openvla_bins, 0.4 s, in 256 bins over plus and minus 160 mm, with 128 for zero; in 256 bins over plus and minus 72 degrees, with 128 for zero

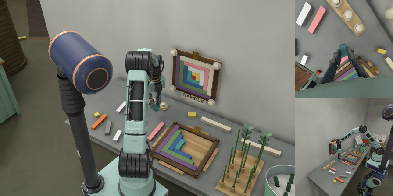R 42 37 1651, 3 76 65, 88 -33 34, 22. Base. Camera 1205, -3 -76 -65

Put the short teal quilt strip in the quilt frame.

160 160 91 128 120 121 25 128 128 128
